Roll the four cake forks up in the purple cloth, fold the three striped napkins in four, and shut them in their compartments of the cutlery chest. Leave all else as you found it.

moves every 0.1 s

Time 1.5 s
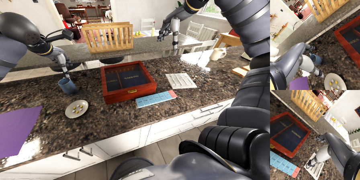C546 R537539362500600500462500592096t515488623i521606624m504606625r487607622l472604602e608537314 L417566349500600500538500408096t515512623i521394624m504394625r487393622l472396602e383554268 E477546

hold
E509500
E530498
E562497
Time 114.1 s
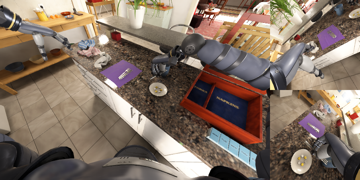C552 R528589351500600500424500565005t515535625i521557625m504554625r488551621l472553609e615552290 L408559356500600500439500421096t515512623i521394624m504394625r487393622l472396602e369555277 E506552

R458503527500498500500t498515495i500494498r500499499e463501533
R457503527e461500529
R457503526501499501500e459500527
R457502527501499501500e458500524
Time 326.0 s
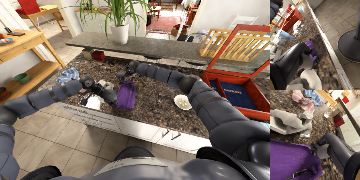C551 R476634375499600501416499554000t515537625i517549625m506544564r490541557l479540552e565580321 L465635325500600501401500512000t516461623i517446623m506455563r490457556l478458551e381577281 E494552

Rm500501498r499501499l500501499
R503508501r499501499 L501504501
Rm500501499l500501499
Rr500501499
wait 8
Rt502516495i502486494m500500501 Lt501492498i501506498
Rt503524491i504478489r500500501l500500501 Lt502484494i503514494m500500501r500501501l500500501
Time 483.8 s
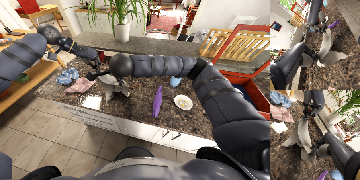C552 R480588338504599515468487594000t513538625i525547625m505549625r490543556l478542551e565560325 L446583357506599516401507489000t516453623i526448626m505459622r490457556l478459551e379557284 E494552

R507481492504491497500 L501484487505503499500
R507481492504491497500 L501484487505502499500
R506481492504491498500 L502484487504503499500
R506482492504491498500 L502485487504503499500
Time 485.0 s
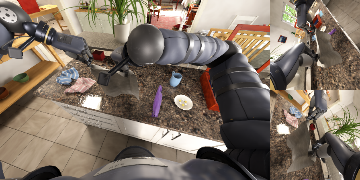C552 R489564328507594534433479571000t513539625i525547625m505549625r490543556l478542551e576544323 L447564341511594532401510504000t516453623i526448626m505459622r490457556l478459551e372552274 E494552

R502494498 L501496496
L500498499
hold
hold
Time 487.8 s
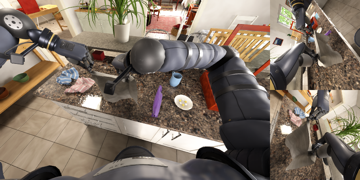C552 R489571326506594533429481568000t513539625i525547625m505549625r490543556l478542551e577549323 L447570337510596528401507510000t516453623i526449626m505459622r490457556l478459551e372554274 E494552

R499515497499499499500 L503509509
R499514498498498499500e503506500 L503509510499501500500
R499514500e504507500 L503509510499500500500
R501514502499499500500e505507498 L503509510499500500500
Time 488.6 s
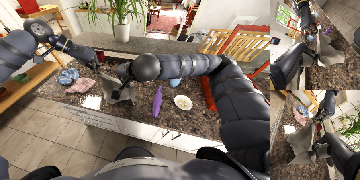C552 R489583329505596528427484567000t513539625i525547625m505549626r490543556l478542551e581556321 L449578346509597524401507510000t516453623i526449626m505459622r490457556l478459551e376556281 E494552

R503509510499500501500 L503509509499501501500
R503509511499499501500 L502508509499500501500
R504509511 L503508510499500500500
R504510511498500500500 L503508510499500500500
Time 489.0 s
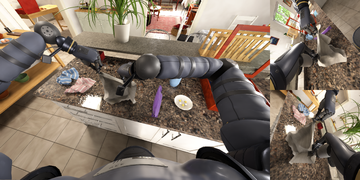C552 R490587333505596527427485566000t513539625i525547625m505549626r490543556l478542551e584559320 L451582350509597522401506511000t516453623i526449626m505459622r490457556l478459551e379558284 E494552

R503510511 L503508510499500501500e505499506
R503510511499500501500 L503508510499500501500
R503509511499499501500 L503508510499501500500
R503509511 L503509509499501500500
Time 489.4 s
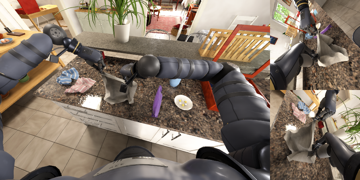C552 R492591338504597524427486567000t513539625i525547625m505549626r490543556l478542551e587562319 L452585354508598520401506512000t516453623i526449626m505459622r490457556l478459551e382558288 E494552

R503509510498500500500 L502509510
R503509510 L502508510499500501500
R503509511499500501500 L503508510
R504509511499499501500 L503508510499500500500
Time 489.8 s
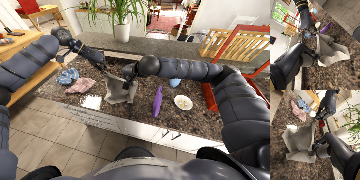C552 R493595343503597522427487567000t513539625i525547625m505550626r490543556l478542551e590565317 L453589359507598519401505512000t516453623i526449626m505459622r490457556l478459551e386559291 E494552

R504510511 L503508509499500500500
R503510511499500500500 L503508509499500501500
R503509511498500500500 L503508510499501501500
R503509511 L503508510499501500500
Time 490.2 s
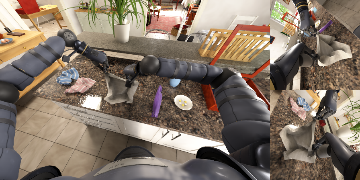C552 R494600348503598520426489567000t513539625i525547625m505550626r490543556l478542551e591567316 L454593363507598517401505512000t516453623i526449626m505459622r490457556l478459551e389561294 E494552

R503510510499499501500 L503509510499500500500
R504510510498499501500 L503509510499500501500
R504509511 L503508509499500501500
R503509511499500500500 L503508509499500500500
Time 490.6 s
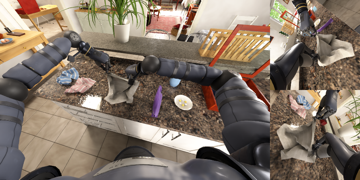C552 R496604352502598518426489566000t513539625i525547625m505550626r490543556l478542551e592569315 L456597367506599515401504512000t516453623i526449626m505459622r490457556l478459551e394562298 E494552

R503510511499500500500 L502508510499501500500
R503509511499500501500 L502508510499501500500
R504509511499500501500 L503508510499500501500
R503509510498499500500 L503509510499500501500
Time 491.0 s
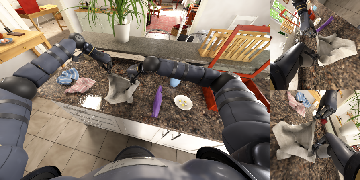C552 R497608357501599516426490566000t513539625i525547625m505550626r490543556l478542551e593571314 L457600371506599513401504513000t516453623i526449626m505459622r490457556l478459551e399563301 E494552

R503510510498499500500 L503508510499500501500
R503509511 L503508510
R503509511499500501500e501500500 L502508510499500500500
R503509511 L502508510499501500500e514498509
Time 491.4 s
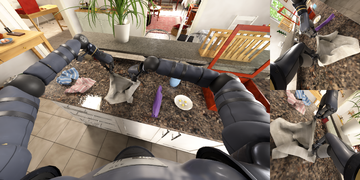C552 R498612361501599514425492566000t513539625i525547625m505550626r490543556l478542551e593571314 L458604376506599512401504513000t516453623i526449626m505459622r490457556l478459551e404564304 E494552

R503509511499500500500 L503508510499501501500
R503510510498499500500 L503507509499500501500
R503508508 L502507507
R502505506 L502505505
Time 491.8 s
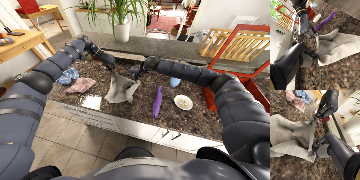C552 R499616366500599512425493565000t513539625i525547625m505550626r490543556l478542551e592572314 L459607380505599510401503514000t516453623i526449626m505459622r490457556l478459551e410563307 E494552

L501502502500500500500
hold
hold
R500500500
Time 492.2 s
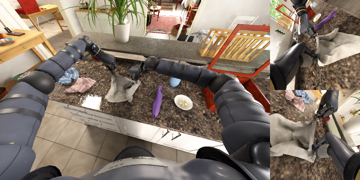C552 R500616367500599512425493565000t513539625i525547625m505550626r490543556l478542551e592572314 L459608380505599510401504514000t516453623i526449626m505459622r490457556l478459551e411563308 E494552

hold
hold
L500500500
R501500500499500500500 L500500501
R502500502499499500500 L501502502500499500500
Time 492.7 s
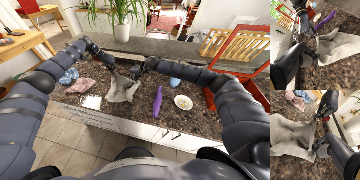C552 R500617367500599511425493565000t513539625i525547625m505550626r490543556l478542551e592572314 L459608381505599510401504513000t516453623i526449626m505459622r490457556l478459551e412563308 E494552

R503501504500498500500 L502503504500497499500
R504503506499497500500 L503506507501494499500
R505505508499496500500 L504507509502492498500
R505504509499496500500 L504508510502492498500
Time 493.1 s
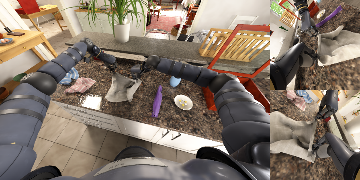C552 R502618370500599510421494561000t513539625i525547625m505550626r490543556l478542551e593572314 L461610384506599512400506504000t516453623i526449626m505459622r490457556l478459551e412565308 E494552

R505504509499496500500 L504507510502492498500
R505504508499496500500 L504508509502492498500
R506505508499496500500 L504508509502492499500
R506505509499496500500 L504507510502491499500
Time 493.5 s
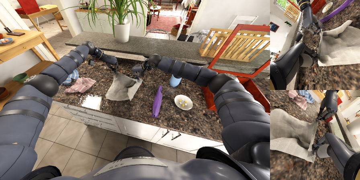C552 R504620373499600508418495557000t513539625i525547625m505550626r490543556l478542551e592572314 L463614388507599515401508492000t516453623i527449626m505459622r490457556l478459551e412567308 E494552

R505505509499495500500 L505507510502492498500
R505504508499495501500 L505508509502492498500
R505504508499496501500 L504508510501492498500
R506504509499497500500 L504507510502492498500
